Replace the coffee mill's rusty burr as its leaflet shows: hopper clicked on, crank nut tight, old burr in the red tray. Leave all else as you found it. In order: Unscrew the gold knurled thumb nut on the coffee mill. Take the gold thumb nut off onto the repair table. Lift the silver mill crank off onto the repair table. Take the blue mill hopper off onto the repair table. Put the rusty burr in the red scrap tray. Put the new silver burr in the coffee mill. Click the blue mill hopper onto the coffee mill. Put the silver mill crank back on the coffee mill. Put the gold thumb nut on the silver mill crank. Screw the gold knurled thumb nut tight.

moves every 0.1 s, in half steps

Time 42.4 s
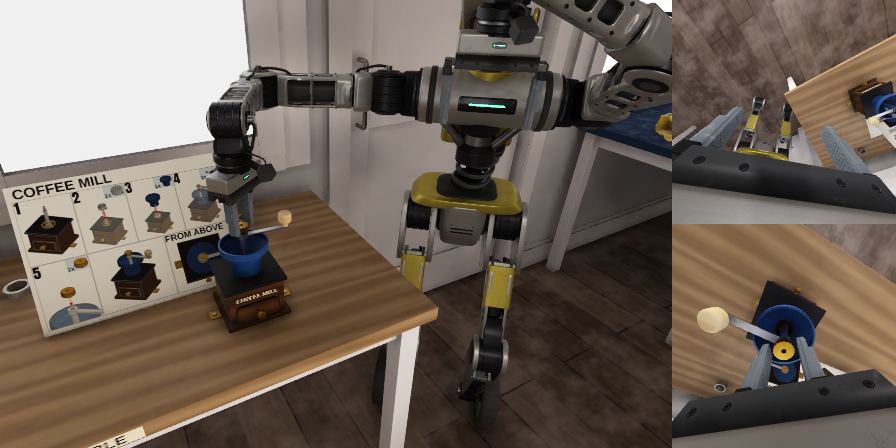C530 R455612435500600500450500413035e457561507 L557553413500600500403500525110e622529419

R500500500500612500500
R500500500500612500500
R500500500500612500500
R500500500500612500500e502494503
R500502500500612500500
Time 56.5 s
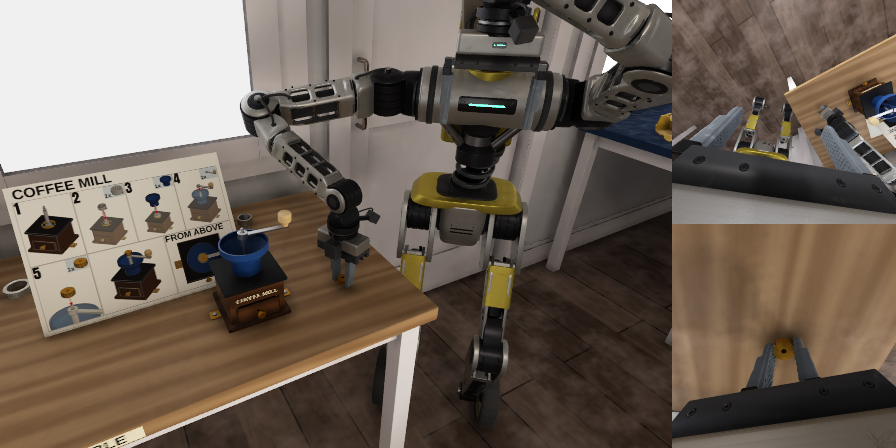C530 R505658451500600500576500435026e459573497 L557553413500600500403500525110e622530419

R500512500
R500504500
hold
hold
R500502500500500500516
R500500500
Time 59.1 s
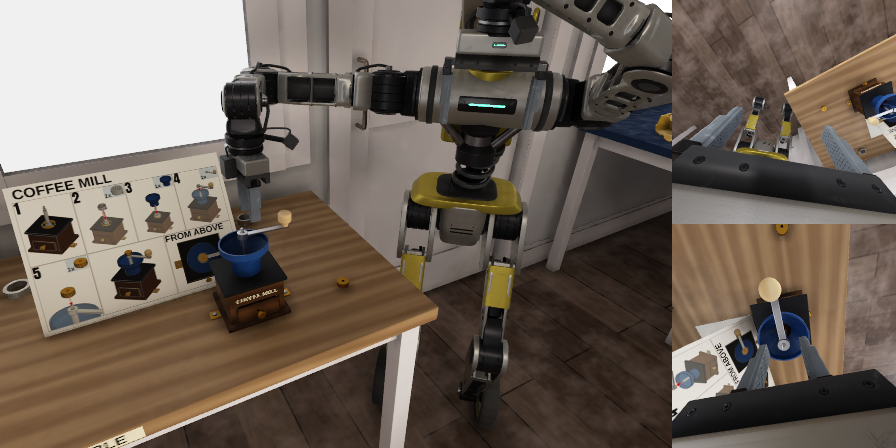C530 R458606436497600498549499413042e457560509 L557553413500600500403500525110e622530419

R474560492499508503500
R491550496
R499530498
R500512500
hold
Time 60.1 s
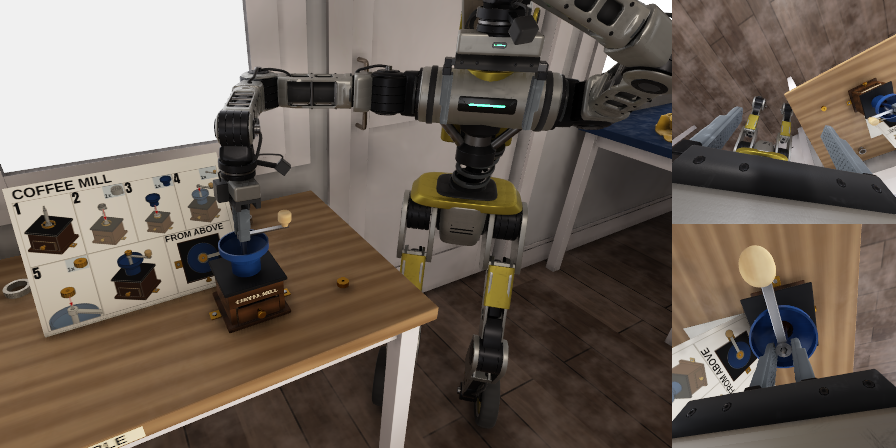C530 R455617435496600497546500411021e457562509 L557553413500600500403500525110e622530419

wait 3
R500498500501500497500
R501496502505500492500
R501486502504500491500
R501474502
R503462505
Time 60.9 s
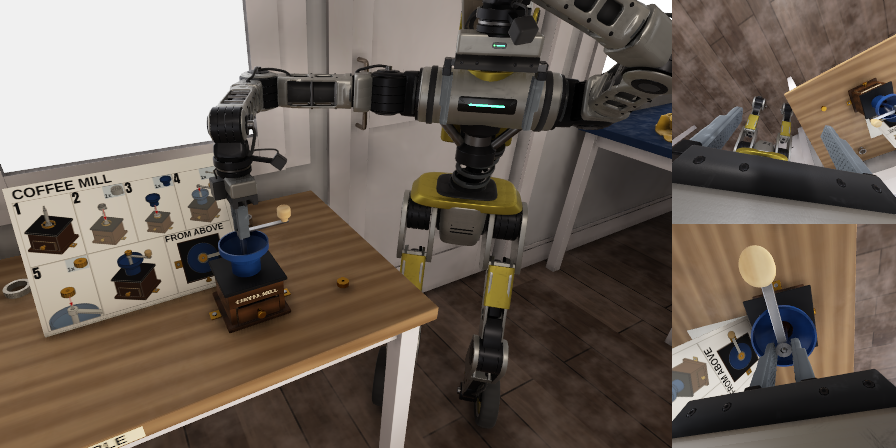C530 R455614436500600499546499411021e457562508 L557553413500600500403500525110e622530419

R508452509
R522456524
R541474545501500502500
R556492562499500503500
R565506573499500503500
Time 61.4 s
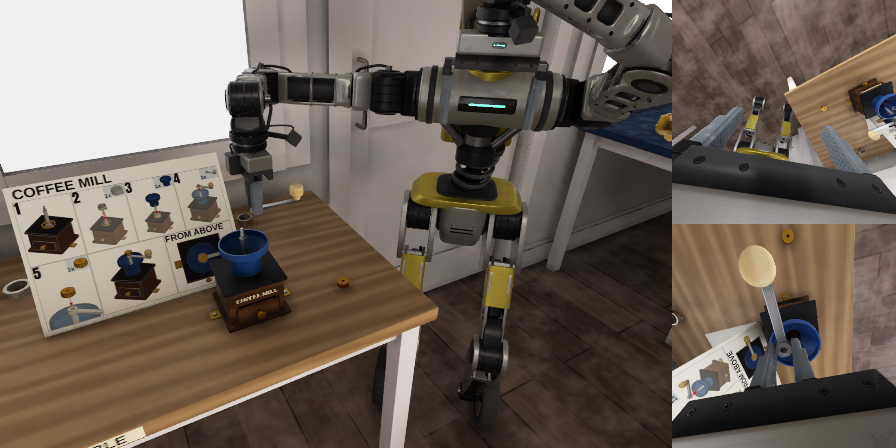C530 R462606444498600499546500411021e458562516 L557553413500600500403500525110e622530419

R566524575499500503500
R560550569
R549576555500500500500
R534594538
R523602523500500500500
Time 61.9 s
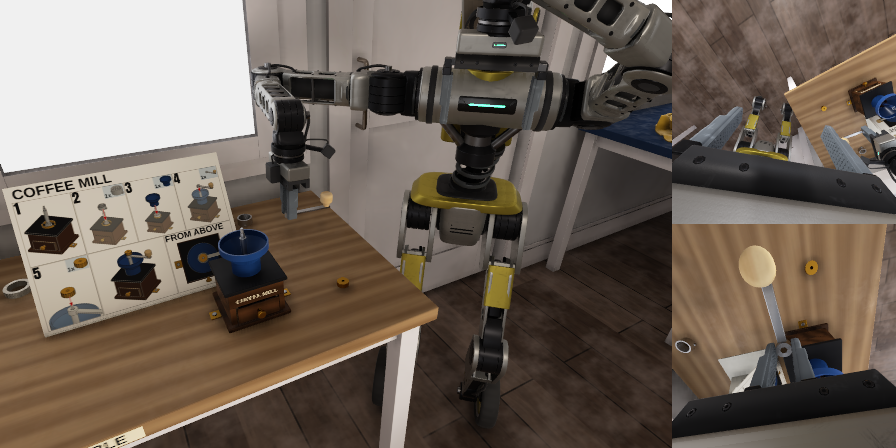C530 R476621460496600498545500411021e460564531 L557553413500600500403500525110e622530419

R516606516
R514608515
R514608515
R512600512498500501500
R507586508
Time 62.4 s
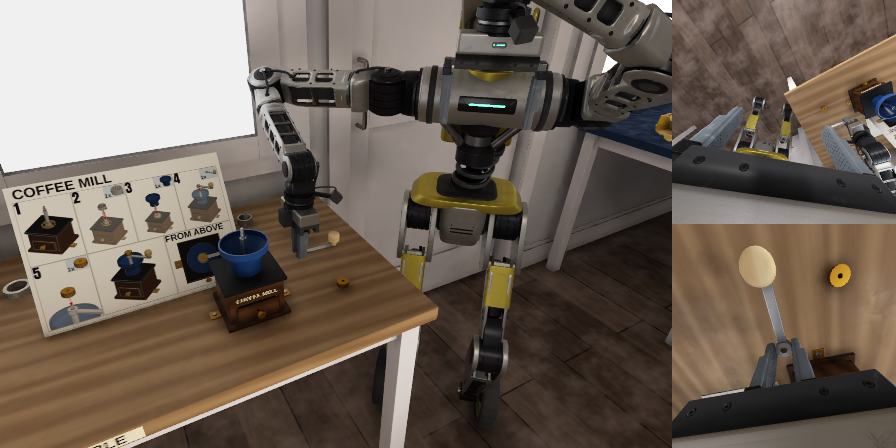C530 R480649464496600498545500411021e459565527 L557553413500600500403500525110e622530419

R503566505
R501542502
R500520500
R500506500
R500502500
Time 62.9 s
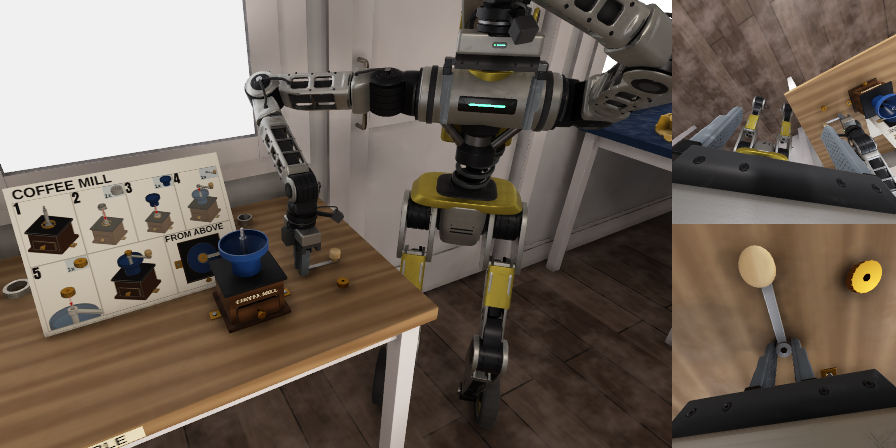C530 R481659465496600497545500411021e459567523 L557553413500600500403500525110e622530419

L500500500
hold
R500502500500500500540
R500500500500500500540
R500500500500500500540
R500498500500500500540
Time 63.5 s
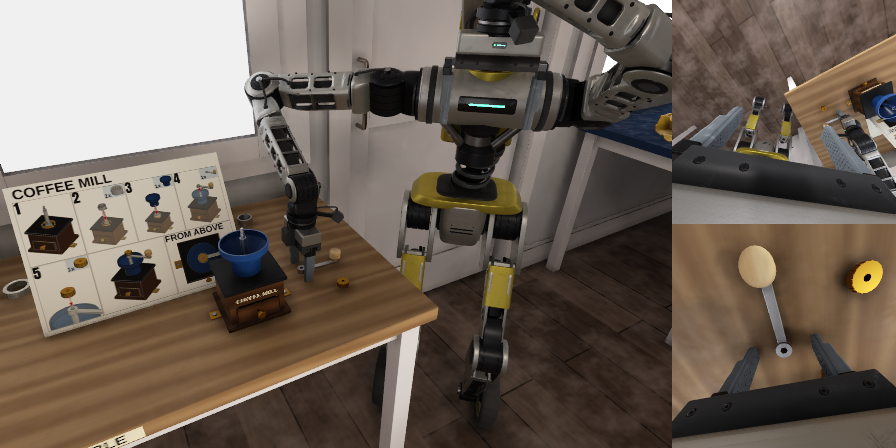C530 R481660465496600498545500411088e459567523 L557553413500600500403500525110e622530419

R500500500500500500537
hold
hold
hold
R499480498500504500500
R499446498500512500500
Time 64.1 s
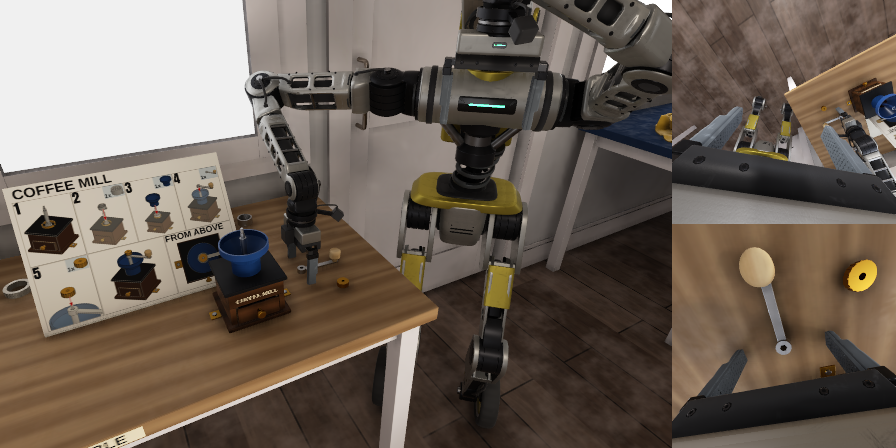C530 R480657465496600498543500410109e459567524 L557553413500600500403500525110e622530419

R495418496500520500500
R493406492499528498500
R488400488499532498500
R487396487499532498500
R487392487499532498500
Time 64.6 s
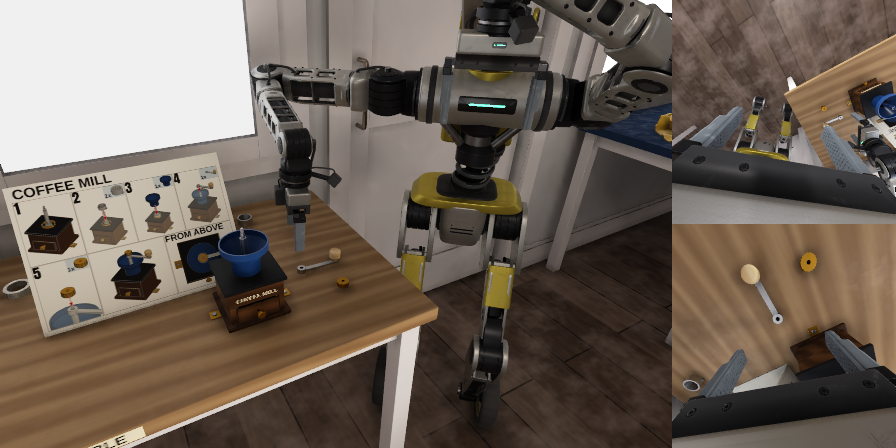C530 R478630462496600497519498402109e460564531 L557553413500600500403500525110e622530419

R486392485499532498500
R480398479501534497500
R472408468501536497500
R460426452501538497500
R446446437501536497500
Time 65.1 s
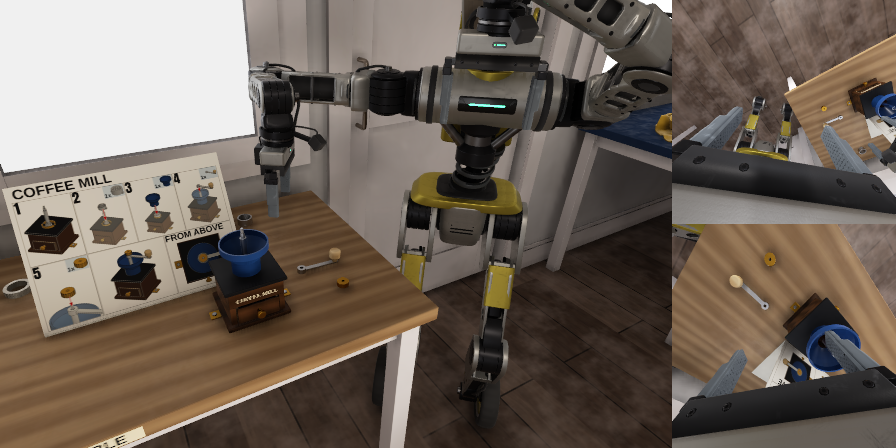C530 R470607453498600498486498401109e459563526 L557553413500600500403500525110e622530419

R435468427502534496500
R433486423502532496500
R441510433501530497500e497494437 Le500500500
R452536447500530500500
R468560466498530501500
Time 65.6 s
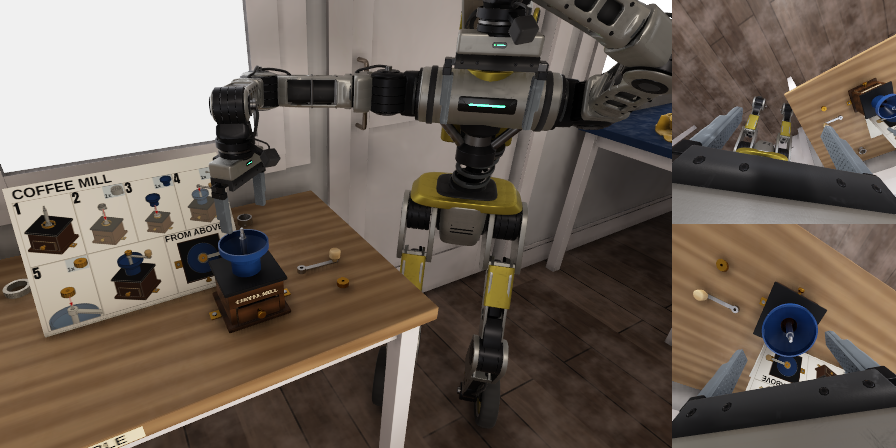C530 R456608436501600500458500409109e457562509 L557553413500600500403500525110e622530419

R486584485500528500500
R496586498501522502500
R500568500499514503500
R500542500498506501500
R500518500
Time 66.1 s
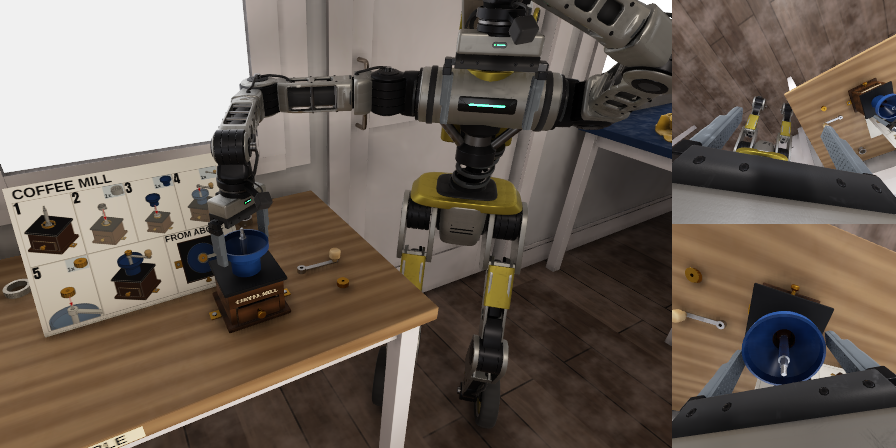C530 R455625435500600500446500416109e457566507 L557553413500600500403500525110e622530419

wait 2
R500500500500500500460
R500500500500500500460
R500500500500500500460
R500500500500500500490
R500498500500500500490
R500492500500500500490
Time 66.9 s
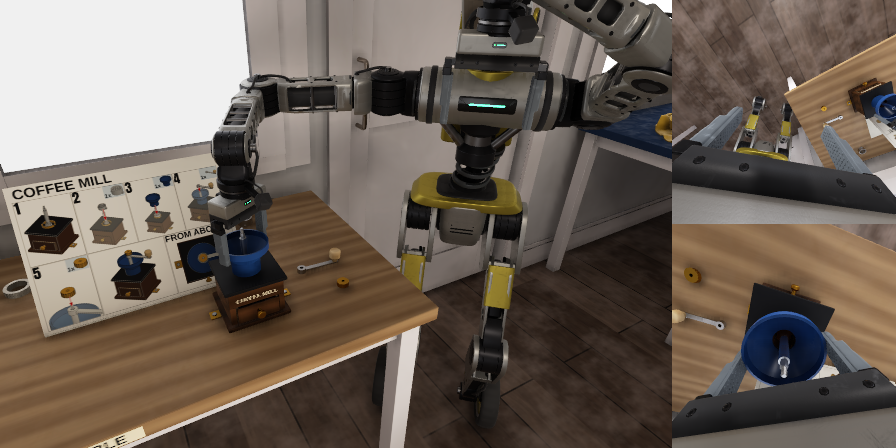C530 R455625435500600500446500416098e457566507 L557553413500600500403500525110e622530419

R500482500
R500466500500502500500
R501452502500506500500
R498434501500514500500
R500414500500522500500
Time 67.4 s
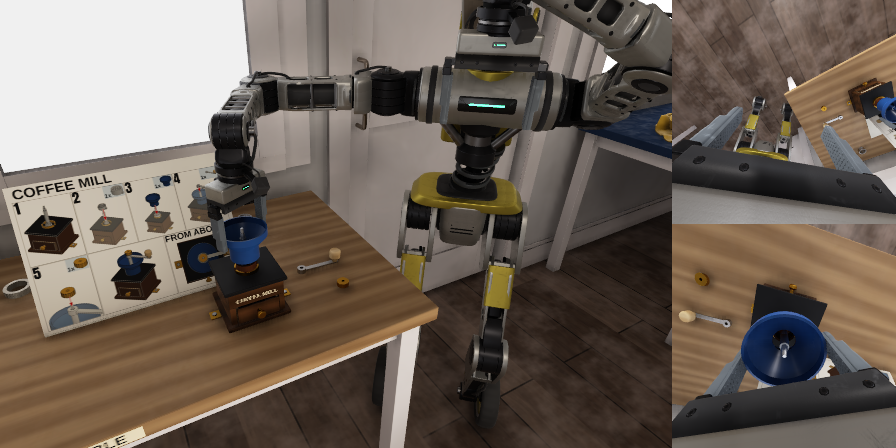C530 R454615436500600500442500419098e457564508 L557553413500600500403500525110e622530419

R504406500500526500500
R509410499500526500500
R529430494502528499500
R554454489502528499500
R581478484500528500500e503486475
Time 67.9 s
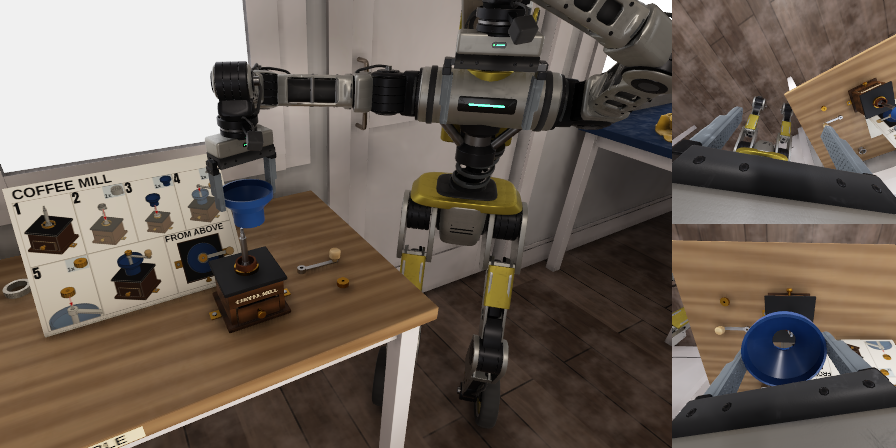C530 R461595434500600500423500436098e458560504 L557553413500600500403500525110e622530419

R596496482500530500500e503488475
R601518482500530500500
R596538482500530500500
R583558483501534497500
R566572486499536498500
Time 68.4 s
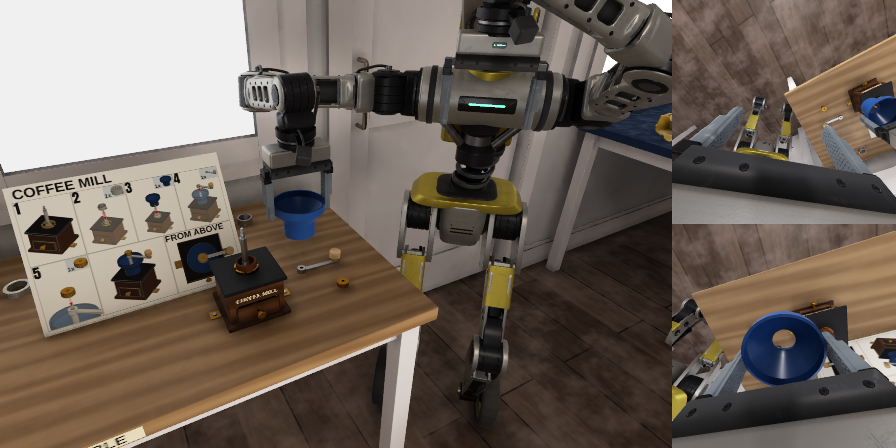C530 R486602430500600500408500460098e459560495 L557553413500600500403500525110e622530419

R552586490500534500500
R544596492500532500500
R540600492499530498500
R535600493499530498500
R535596493500530500500e510528473
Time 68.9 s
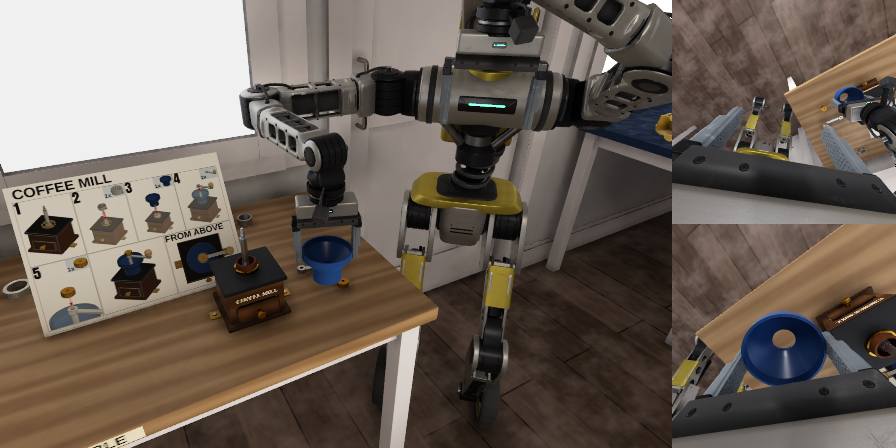C530 R498627427500600500401500489098e461568489 L557553413500600500403500525110e622530419

R534592494500530500500e511526472
R523582496500526500500
R512570497500518500500
R506548499498510501500
R502528499
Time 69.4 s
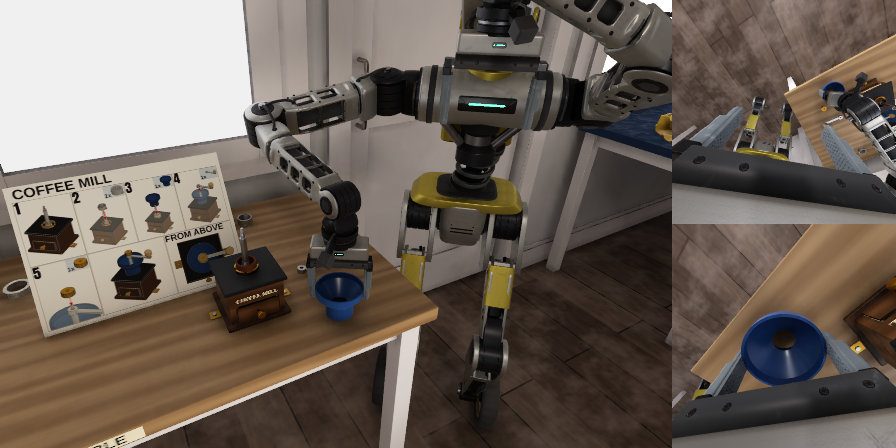C530 R503647426500600500400500509098e463575484 L557553413500600500403500525110e622530419

R501512502
hold
hold
hold
R500500500500500500511
hold
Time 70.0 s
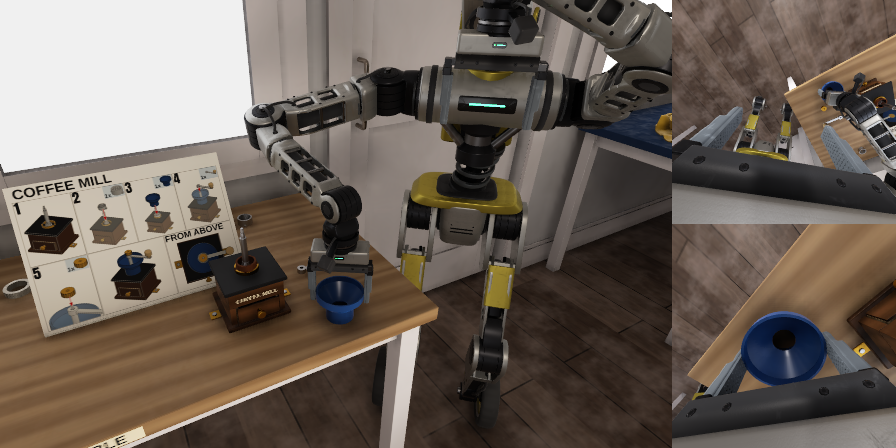C530 R503649426500600500400500509098e463576484 L557553413500600500403500525110e622530419

R500498500
hold
R500482500500506500500
R498450501500514500500
R491424501498522501500
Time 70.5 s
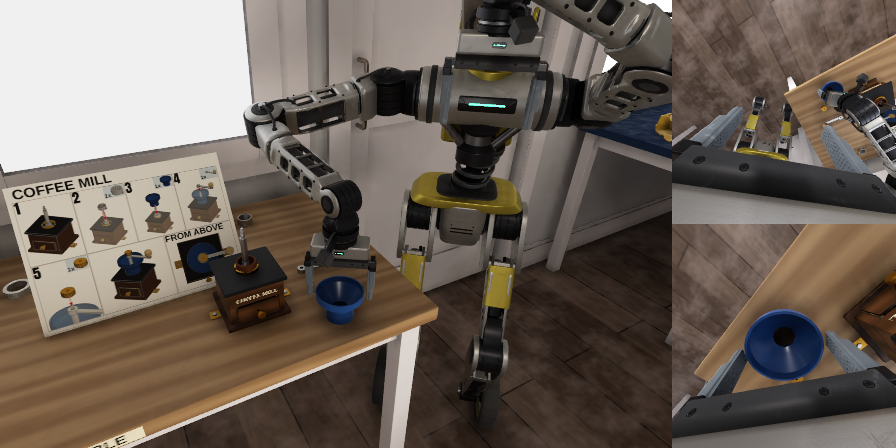C530 R503644426500600500401500514109e463574485 L557553413500600500403500525110e622530419

R480412502496526505500
R468408505495528508500
R460406508495530510500
R454408509494532513500
R448412510492532514500
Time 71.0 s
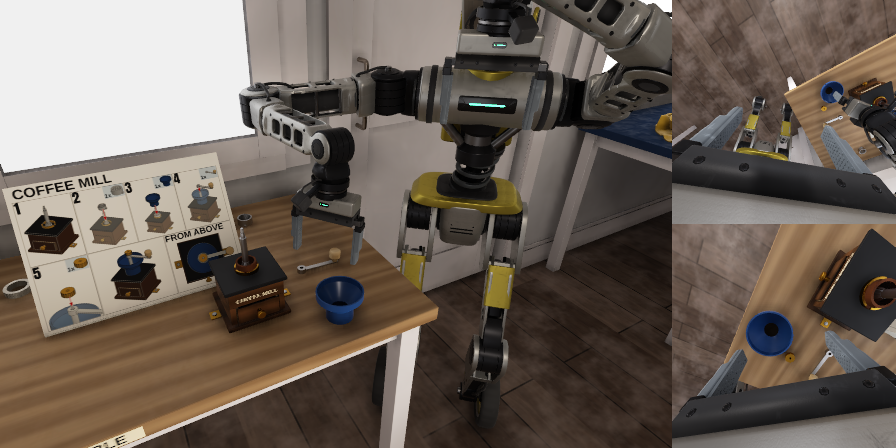C530 R494620428491600495409494540109e460566491 L557553413500600500403500525110e622530419

R442422512490530515500
R437438512489528516500
R432456511485526518500
R427468511485524521500
R422480514483522522500
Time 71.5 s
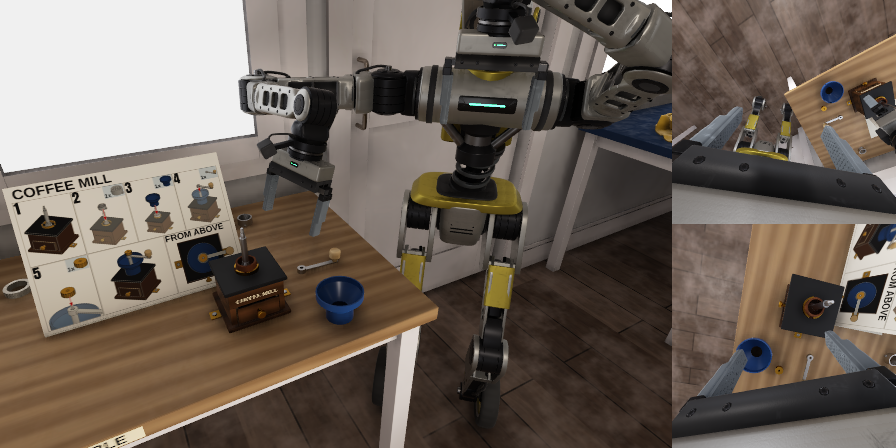C530 R477605431474596488423487563109e458562501 L557553413500600500403500525110e622530419

R420488515481522523500
R420496515482522525500
R424504513482522525500
R437520512482522517500
R457544510484522508500
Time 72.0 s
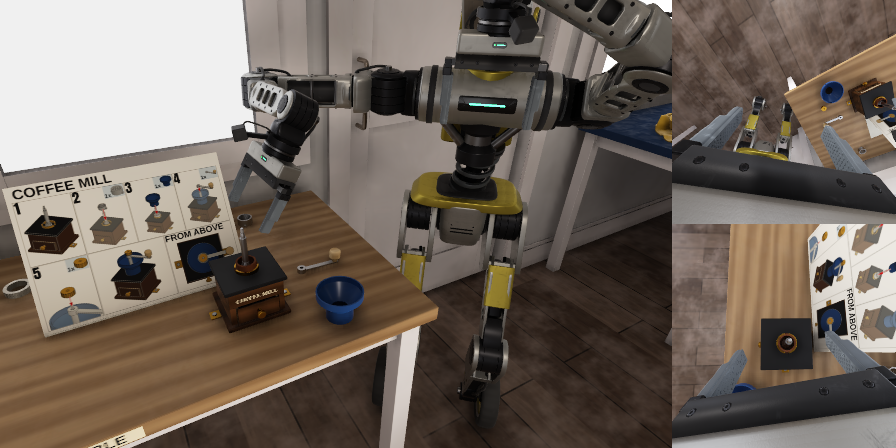C530 R457605435452586480441486580109e457563513 L557553413500600500403500525110e622530419

R475570505485524502500
R489592502485524498500
R499596498485522495500
R502584499487520494500
R503564501491516496500e497504488
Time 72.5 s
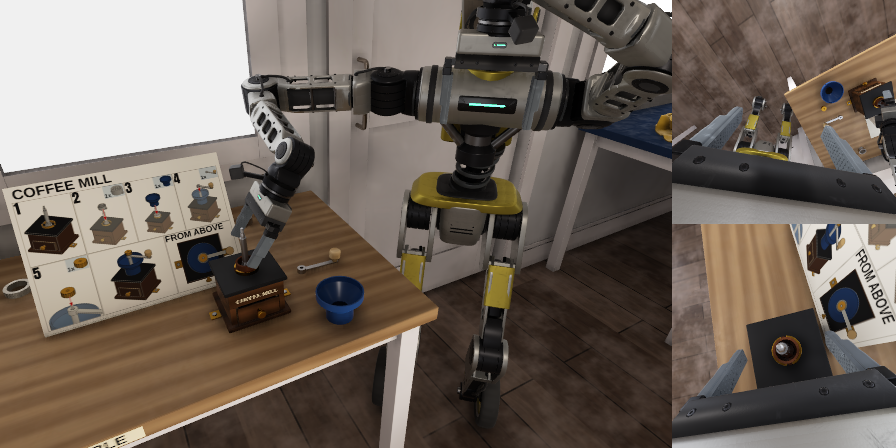C530 R454626435450584479459498591109e458567513 L557553413500600500403500525110e622530419

R501542502
R499520498
hold
hold
hold
hold
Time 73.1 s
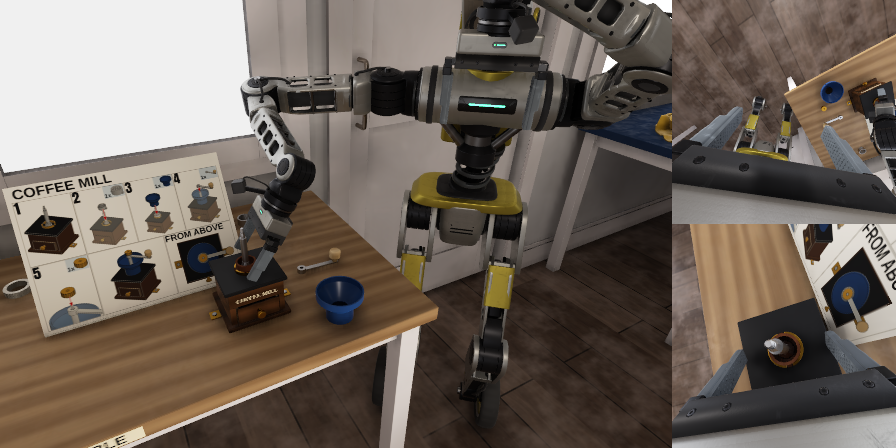C530 R454632435449584479462500593109e457567512 L557553413500600500403500525110e622530419

Re502510503
hold
Re503518505
hold
Re503520505
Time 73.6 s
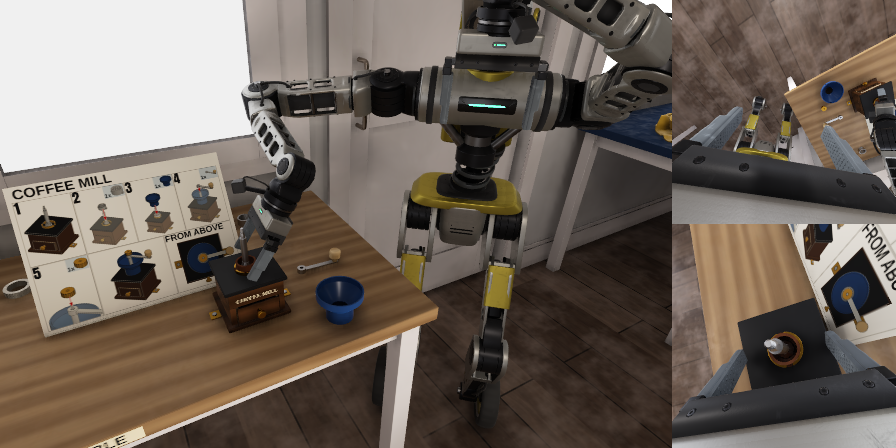C530 R454632435450584479462500593109e458570513 L557553413500600500403500525110e622530419

hold
Re503520505
Re503522505
Re503522505
Re504520502
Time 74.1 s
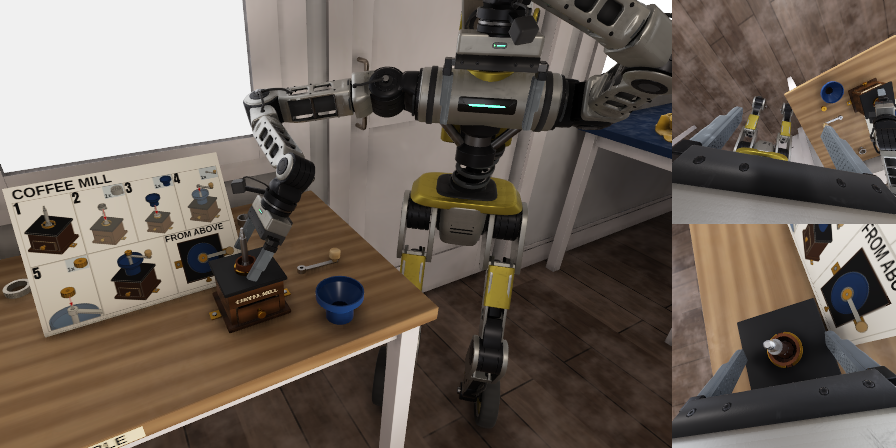C530 R454632435450584479462500593109e458576514 L557553413500600500403500525110e622530419

Re505524504
Re506528506
Re508530505
Re509534504
Re512540504
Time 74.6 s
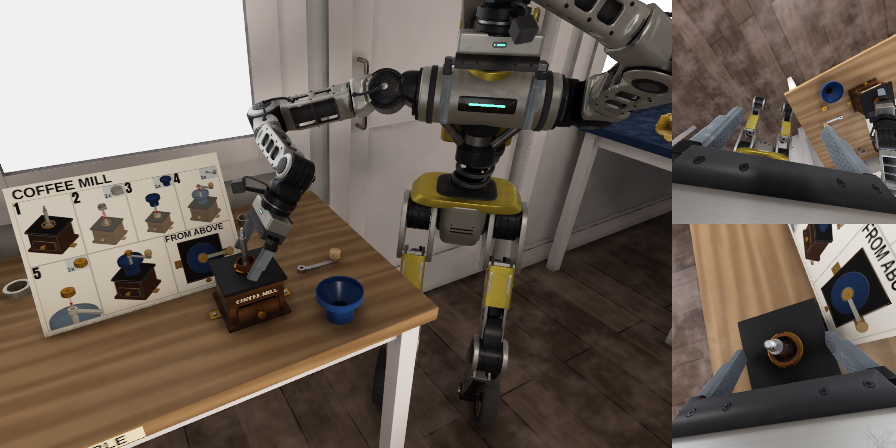C530 R454632435450584479462500592109e460583515 L557553413500600500403500525110e622530419

Re514544503
Re517548501
Re522554501
hold
hold
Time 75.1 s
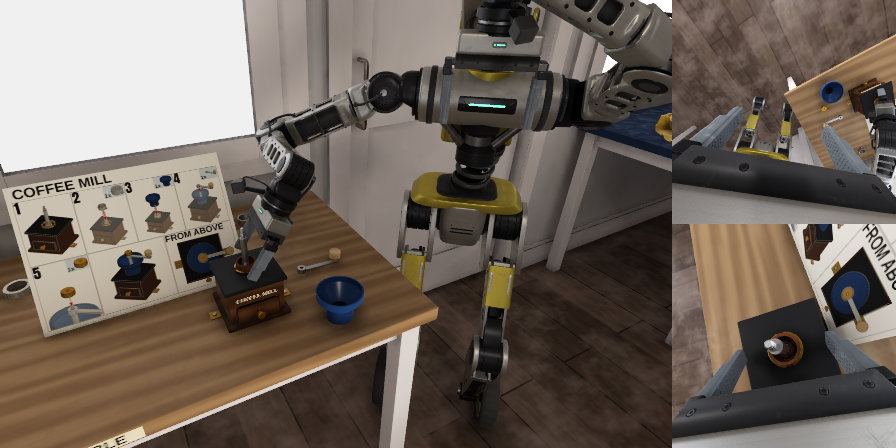C530 R454632435450584479462500593109e464594516 L557553413500600500403500525110e622530419

hold
hold
R500500500500500500460
R500500500500500500460
R500500500500500500460
R500500500500500500460
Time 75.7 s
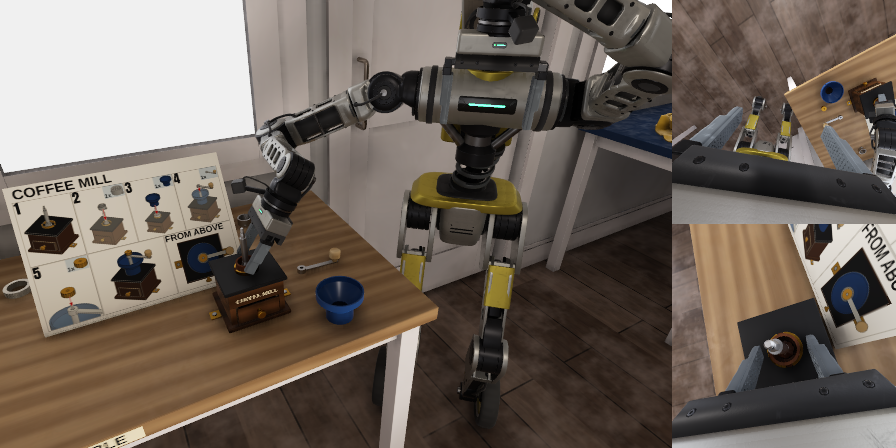C530 R454632435450584479462500593061e464594516 L557553413500600500403500525110e622530419

R500500500500500500460
R500500500500500500490
R500494500500500500490
R500482500500500500490e501502497
R500458500e497494495
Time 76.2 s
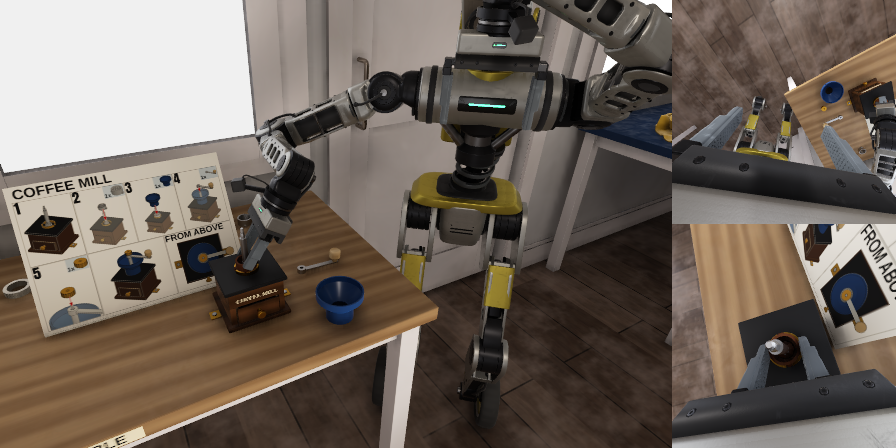C530 R454631435450584479462500593041e464594516 L557553413500600500403500525110e622530419

R500434500e487470489
R500410500e479448485
R500396500e478440483
R494394506e480436491
R484402516e486442504
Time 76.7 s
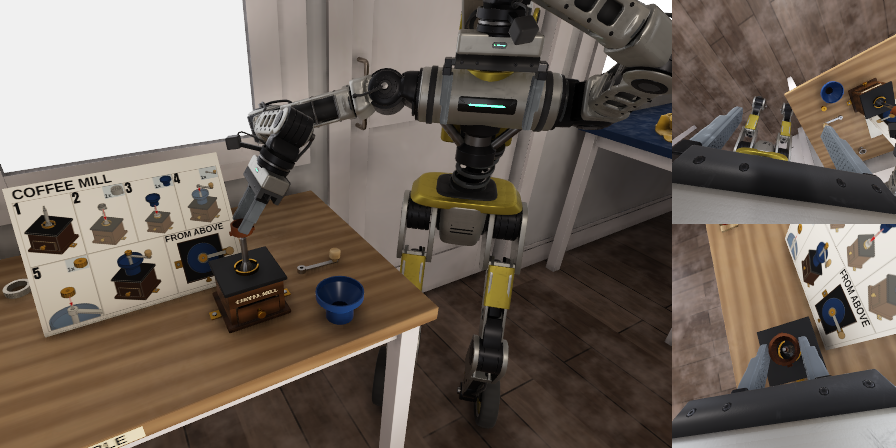C530 R454608436450584479462500593041e460582513 L557553413500600500403500525110e622530419

R473422528
R459448541
R452462545
R447462552e522344587
R439458562e541356588
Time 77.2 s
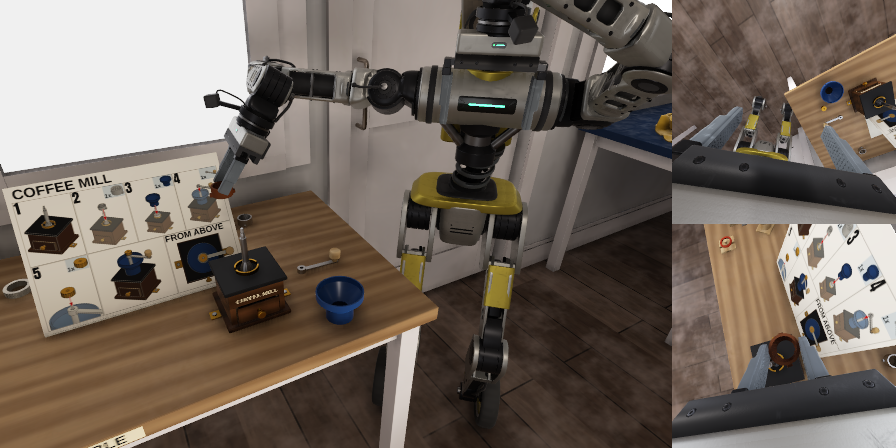C530 R443593446449584480462499592041e460555528 L557553413500600500403500525110e622530419

R428456574e552392583
R424458576
R422462577
R422468577
R420478576e533478539
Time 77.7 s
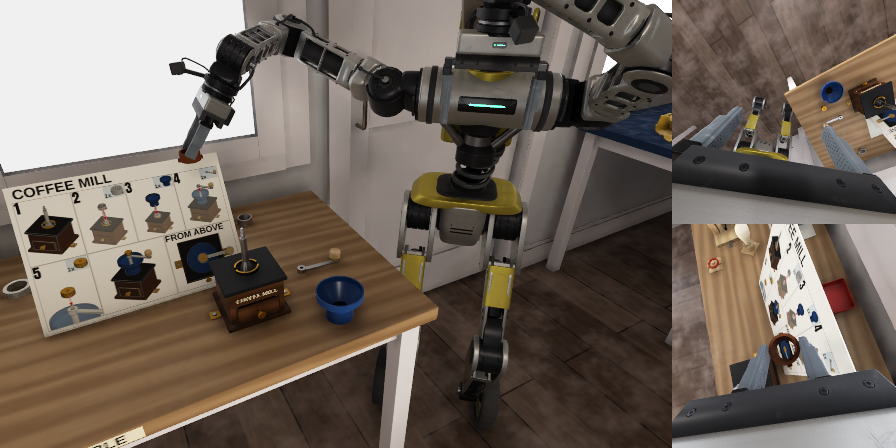C530 R423583466450584479462500592041e472537546 L557553413500600500403500525110e622530419

R418488577e525486530
R416494578
R417498575
R416504574
R415512572
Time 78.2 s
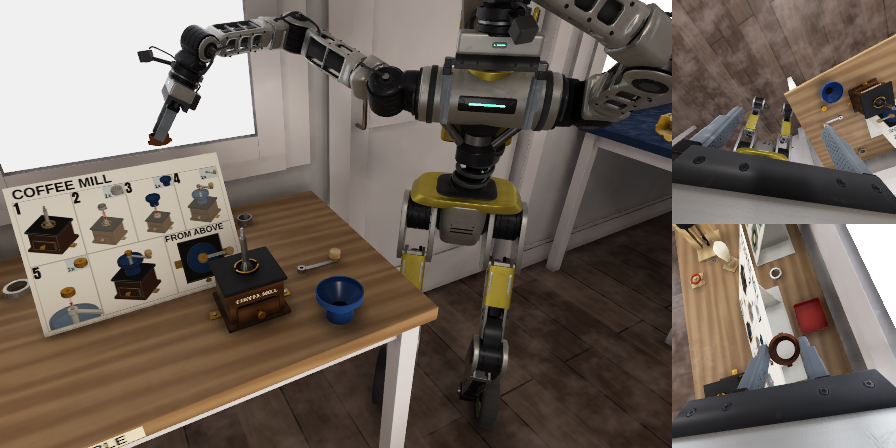C530 R401582486450584479462500592041e476537552 L557553413500600500403500525110e622530419

R419534560
R427562541
R437584519
R448598503
R458604492
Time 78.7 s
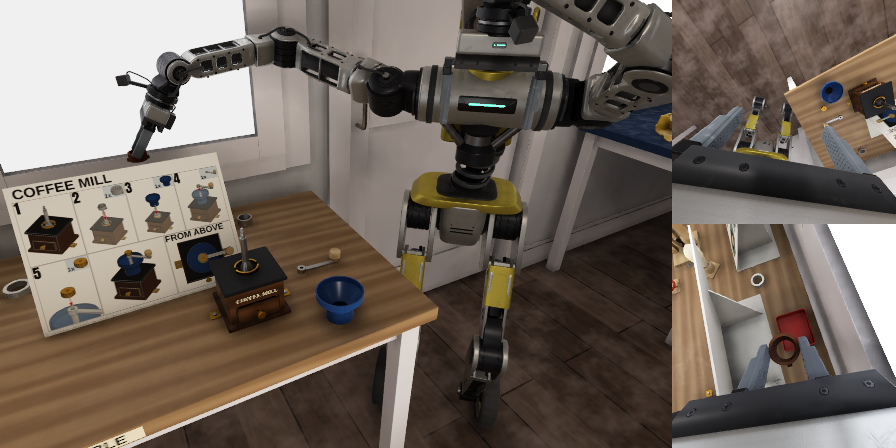C530 R382599496450584479462500592041e469545547 L557553413500600500403500525110e622530419

R464606491
R470608492
R476612496
R485614498
R493614500
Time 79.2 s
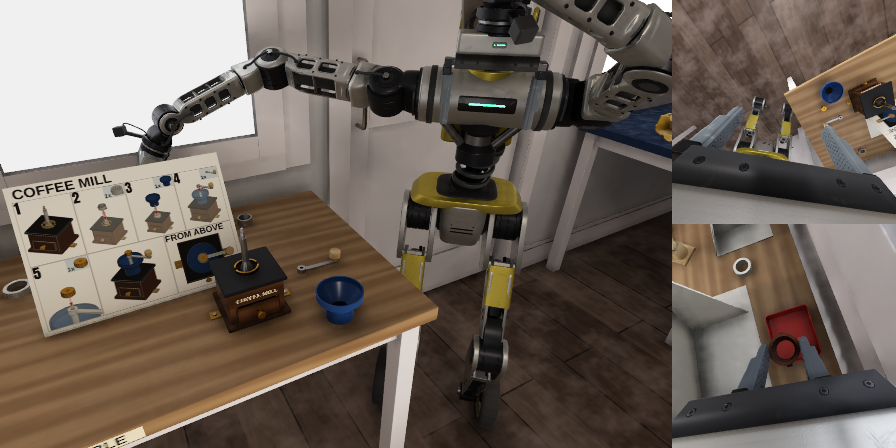C530 R374628495450584479462500593041e462556536 L557553413500600500403500525110e622530419

R498602501
R499584503
R501554502
R501524502
R501504502
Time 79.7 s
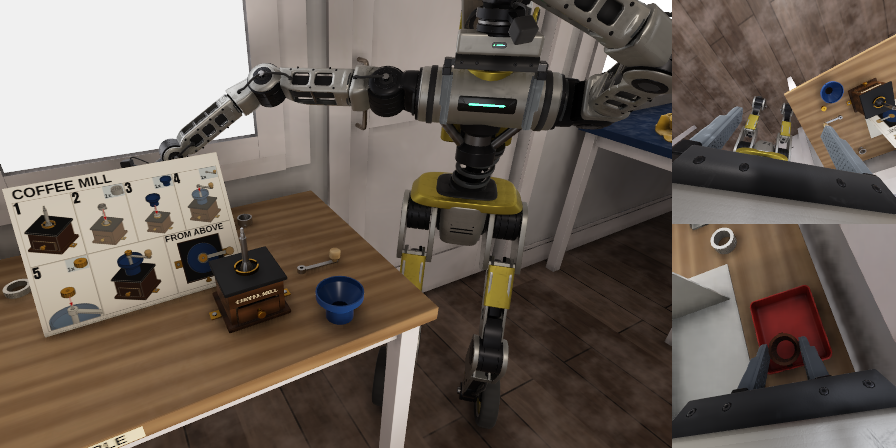C530 R373646495449584479462500593041e460564529 L557553413500600500403500525110e622530419

hold
hold
hold
R491516501
R484532500
R486538499
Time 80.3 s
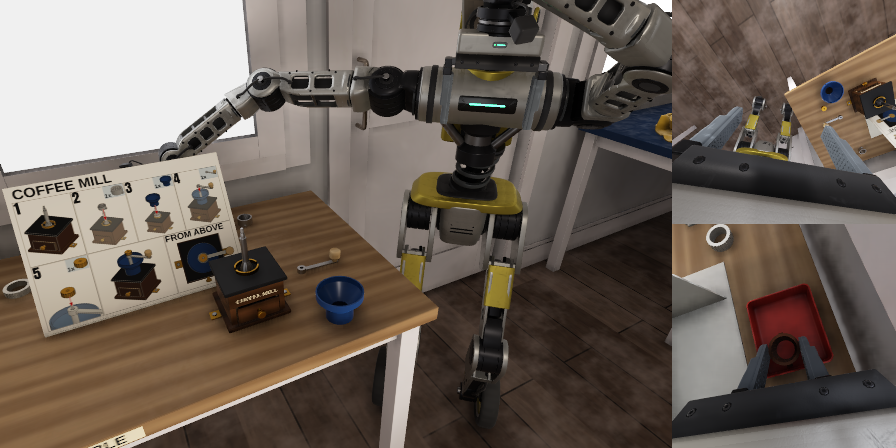C530 R372650495450584479462500592041e459567526 L557553413500600500403500525110e622530419

R492532502
R498524504
R498518501
hold
hold
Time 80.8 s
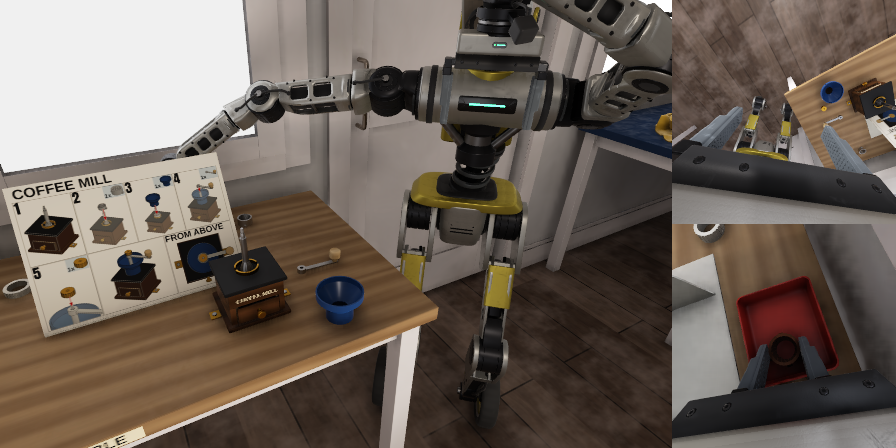C530 R371655496450584479462500593041e459572521 L557553413500600500403500525110e622530419

R502502499
hold
R502502499500500500513
hold
hold
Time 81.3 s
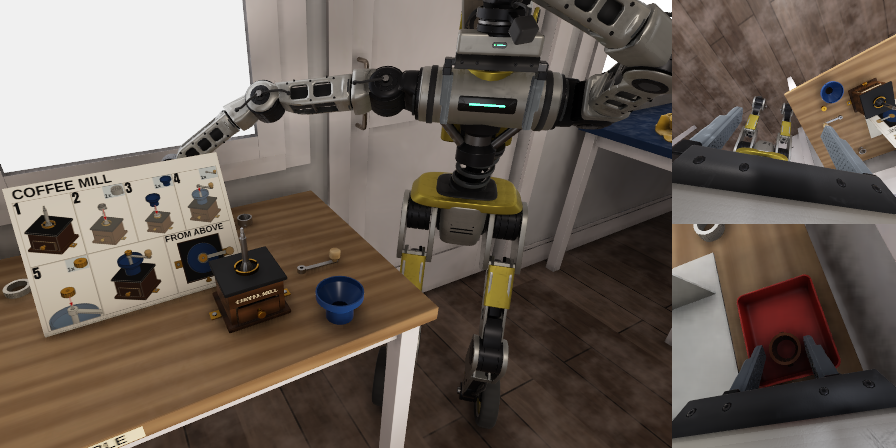C530 R371656495449584479462500593054e459572522 L557553413500600500403500525110e622530419

hold
R498494501
R498472501
R503448501
R513442506501498497500
R529454513504494495500
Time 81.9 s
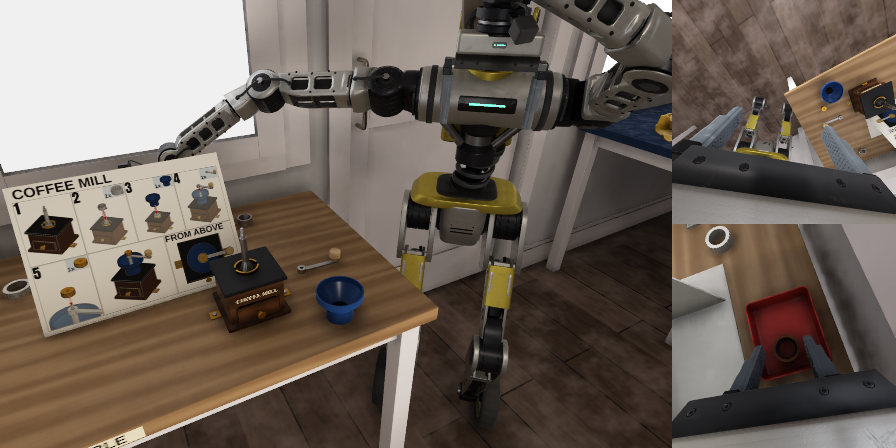C530 R372647496450584479462500592054e459566527 L557553413500600500403500525110e622530419

R550474521508484490500e515460556
R569492526512476486500
R582502532514472485500
R589504535516472484500
R591504539516472481500
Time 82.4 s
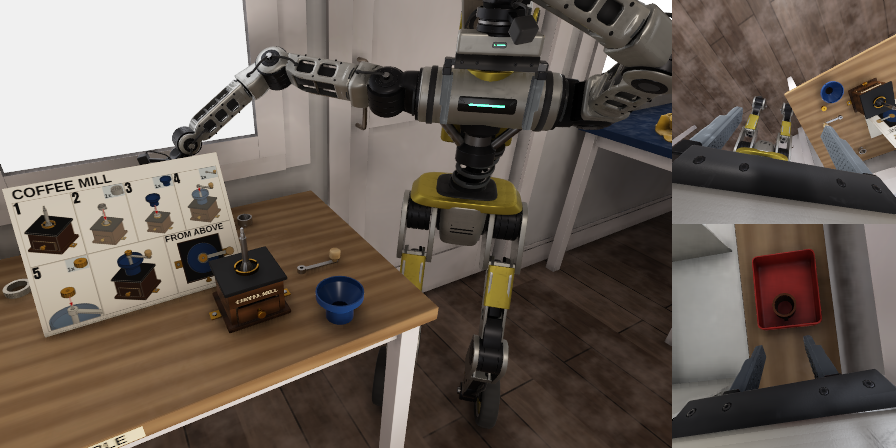C530 R390644504464591481444495583054e465555541 L557553413500600500403500525110e622530419

R591502539515472482500
R591504539515470482500
R591504539516470481500
R592502541516472481500
R592502541516472484500e526474528
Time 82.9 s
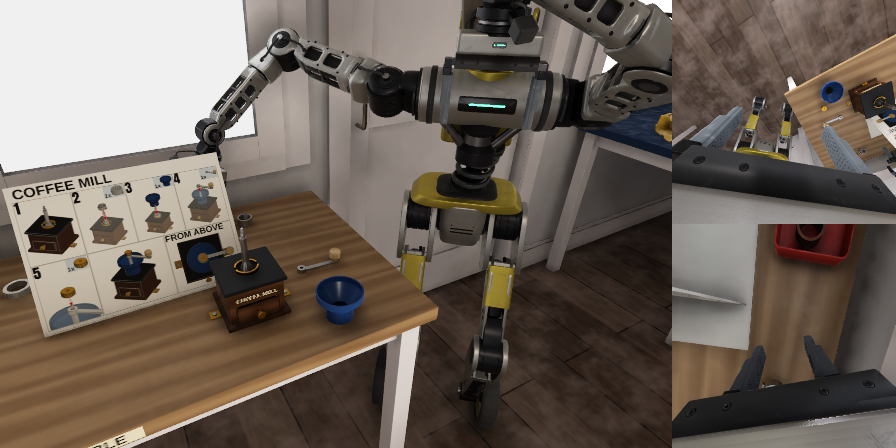C530 R414644514483598488424495564054e471545550 L557553413500600500403500525110e622530419

R592502541516470484500
R588502538515472482500
R576504534515476482500
R558508526512480486500
R536524518507488491500
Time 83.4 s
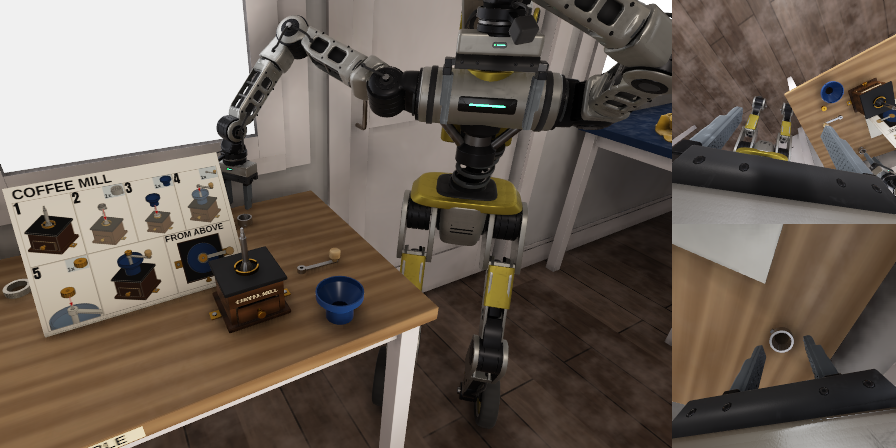C530 R435645523499600499410500544054e477539554 L557553413500600500403500525110e622530419

R520536509
R508528502500498500500
R503510501
hold
hold
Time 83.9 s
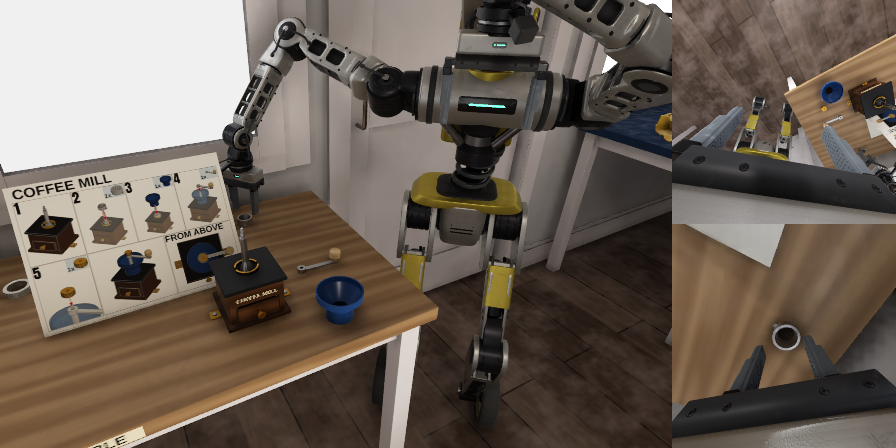C530 R438650524500600499409500542054e475540553 L557553413500600500403500525110e622530419

R495514499
R491528496
R493532497
R496526498
R500516500
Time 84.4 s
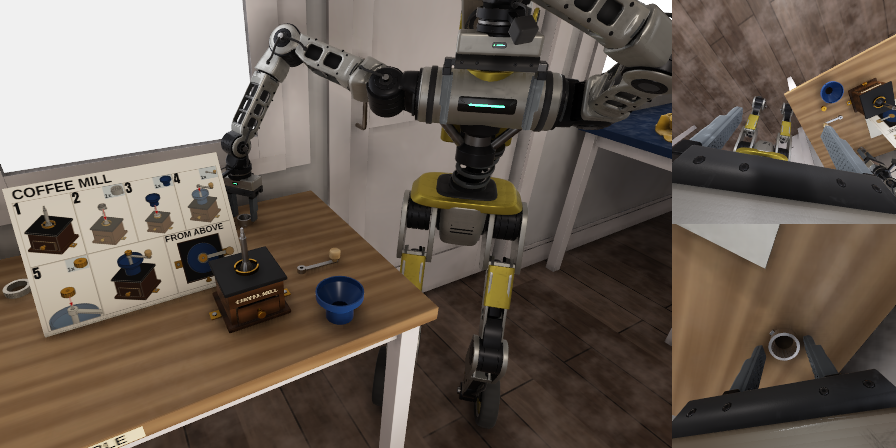C530 R437656524500600500409500542054e472544550 L557553413500600500403500525110e622530419

hold
R500500500
hold
R500500500502500499460
R500500500502500499460
R500500500500500500460
